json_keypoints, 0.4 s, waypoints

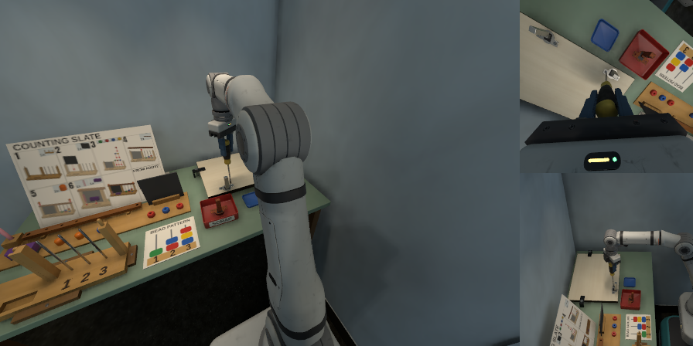R 592 -22 203, 0 1 -100, -58 82 1, 31. Base. Camera 3 113 515, 74 -34 -58, -42 -91 0
{"arm": {"points": [591.4, -23.5, 322.8, 606.3, -43.0, 202.5, 576.7, -1.3, 203.0]}, "base": [0.0, 0.0, 0.000]}

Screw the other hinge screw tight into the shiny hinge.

{"arm": {"points": [592.6, -24.6, 322.6, 601.5, -23.7, 202.5, 581.4, -23.5, 202.7]}, "base": [0.1, 0.0, 0.000]}
